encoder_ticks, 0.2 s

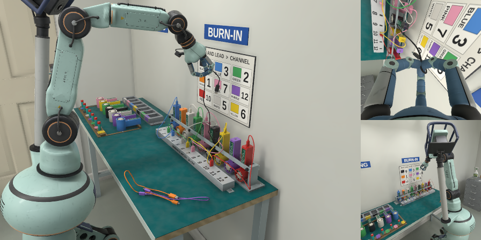R joints 15 -1 88 14 50 -10, 539 -99 425, 57 0 -82, 81 -17 56, 0, tips 0 -6 135, 6 4 134, -5 3 135. Torso joints 208. Base. Camera -134 -1077 683, 45 81 -37, 87 -49 -1
2221,2038,3049,2207,2614,1932,0,0,-6,135,6,4,134,-5,3,135,208,0,0,2048

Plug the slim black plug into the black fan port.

2222,2038,3038,2206,2624,1934,0,0,3,128,-4,-2,126,6,-3,127,208,0,0,2048
